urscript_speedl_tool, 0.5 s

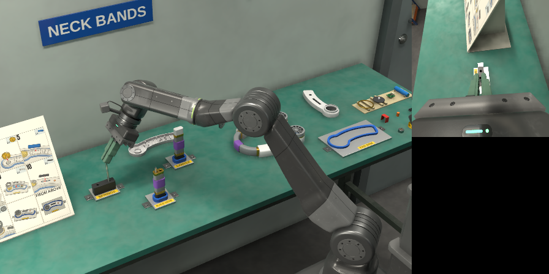R -296 1050 1413, -50 81 -30, -50 0 87, 5. Base. Camera 1974, 0 57 82, 100 0 0

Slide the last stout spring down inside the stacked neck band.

speedl(in_tool([0.048, -0.018, -0.096, 0.00, 0.00, 0.00]), a=5)
rq_move(255)
set_base([0.000, 0.000, 0.000])
